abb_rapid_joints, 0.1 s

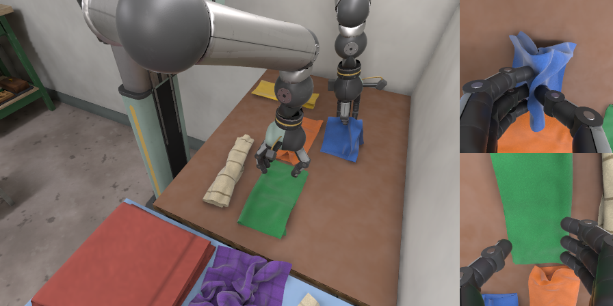R joints 107 37 -119 118 -68 3 -13, 458 -183 904, 1 -1 -100, -100 -1 -1, 56, tips 0 -38 145, 23 36 147, 0 36 146, -23 36 146. L joints 108 19 -121 100 -60 0 -99, 572 94 908, 21 1 -98, 3 -100 0, 0, tips 0 7 143, 23 -12 146, 0 -11 148, -23 -13 146. Torso joints 733. Base. Camera 565 -669 1429, -33 63 -70, 89 45 -2
T_ROB_R: MoveAbsJ [107.4,37.4,-119.1,117.6,-67.8,3.3,-12.8], vmax, fine, tool0;
T_ROB_R: g_MoveTo 56.1;
T_ROB_R: Set_thumb [0.0,-37.9,144.6];
T_ROB_R: Set_index [23.0,35.8,146.5];
T_ROB_R: Set_middle [0.0,35.9,146.5];
T_ROB_R: Set_ring [-23.0,35.7,146.4];
T_ROB_L: MoveAbsJ [107.5,19.0,-121.3,99.5,-60.4,-0.2,-99.3], vmax, fine, tool0;
T_ROB_L: g_MoveTo 0.0;
T_ROB_L: Set_thumb [0.0,6.5,143.3];
T_ROB_L: Set_index [23.0,-12.5,146.2];
T_ROB_L: Set_middle [0.0,-11.1,147.7];
T_ROB_L: Set_ring [-23.0,-12.6,146.3];
Set_torso [733.4];
Set_base [0.0,0.0,0.0];

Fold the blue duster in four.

T_ROB_R: Set_thumb [0.0,-37.5,144.5];
T_ROB_R: Set_index [23.0,35.4,146.9];
T_ROB_R: Set_middle [0.0,36.2,146.3];
T_ROB_L: MoveAbsJ [109.9,20.3,-119.9,103.5,-62.5,0.7,-96.9], vmax, fine, tool0;
T_ROB_L: Set_thumb [0.0,-5.1,137.0];
T_ROB_L: Set_index [23.0,-12.6,146.2];
T_ROB_L: Set_middle [0.0,1.5,142.8];
T_ROB_L: Set_ring [-23.0,-12.4,146.7];
Set_base [-0.2,0.0,0.0];
